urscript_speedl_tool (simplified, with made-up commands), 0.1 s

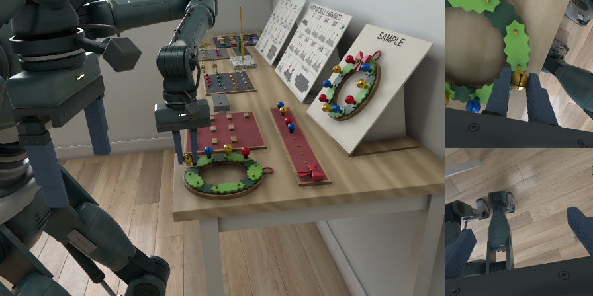R -178 208 404, 0 100 0, -11 0 -99, 110. L -102 387 770, 0 100 -1, -99 0 -14, 20. Base. Camera 1253, -3 43 90, 100 7 0

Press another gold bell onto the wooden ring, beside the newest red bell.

right: speedl(in_tool([0.000, 0.000, 0.000, 0.00, 0.00, 0.00]), a=5)
right: rq_move(0)
left: speedl(in_tool([0.000, 0.000, 0.000, 0.00, 0.00, 0.00]), a=5)
left: rq_move(230)
set_base([0.000, 0.000, 0.00])
